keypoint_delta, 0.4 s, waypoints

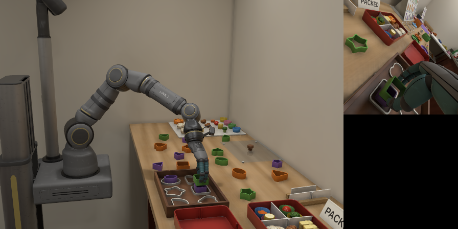R 102 483 1110, 1 100 0, 19 0 -98, 39, tips 13 14 104, 17 65 105, 3 65 105. Base. Camera 547, 0 24 97, 100 -1 0

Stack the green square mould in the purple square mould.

R501504501498501484492500513t500507499i500496499m500498499 B500500500
